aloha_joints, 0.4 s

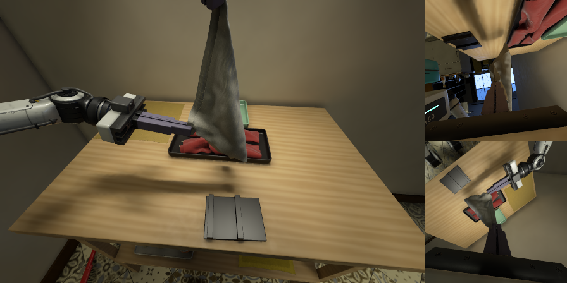R joints 151 5 -100 71 122 -89 109, 445 38 436, 51 9 -85, 56 72 41, 2. L joints 99 66 -108 104 -4 51 83, 445 98 199, 2 -98 -18, 100 1 1, 2. Torso joints 315. Base. Head 6 43. Camera 152 8 439, 73 7 -68, 10 -100 0
[1.721, 1.145, -1.893, 1.811, -0.064, 0.881, 1.456, 0.01, 2.632, 0.086, -1.738, 1.246, 2.134, -1.551, 1.898, 0.01, 0.315, 0.000, 0.000, 0.000, 0.099, 0.751]

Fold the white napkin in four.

[1.591, 1.113, -1.841, 1.792, 0.068, 0.872, 1.305, 0.00, 2.653, 0.015, -1.779, 1.176, 2.144, -1.594, 1.900, 0.00, 0.315, 0.000, 0.000, 0.000, 0.099, 0.751]
